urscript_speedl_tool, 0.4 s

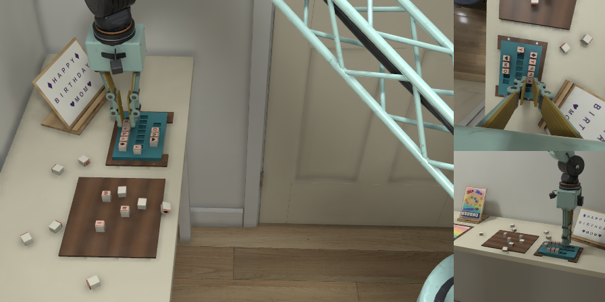R -235 982 1123, 0 100 0, -100 0 2, 17. Base. Camera 1035, 1 70 71, 100 -1 0

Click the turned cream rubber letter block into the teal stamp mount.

speedl(in_tool([0.001, 0.003, 0.011, 0.00, 0.00, 0.00]), a=5)
rq_move(242)
set_base([0.000, 0.000, 0.000])
